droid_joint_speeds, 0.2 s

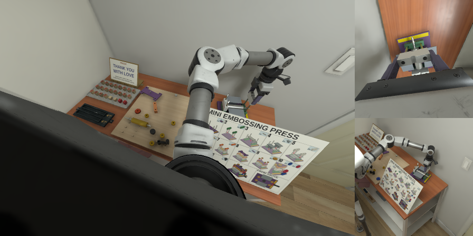R joints -17 104 105 72 73 80 24, 834 -186 147, 1 0 -100, -97 -25 0, 75. Torso joints 682. Base. Head 22 56. Camera 236 27 641, 52 21 -83, 37 -93 0

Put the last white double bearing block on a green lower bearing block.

[0.00, -0.05, 0.03, 0.01, 0.04, -0.05, -0.01, 0.41, 0.000, 0.000, 0.000, 0.00, 0.00, 0.00]
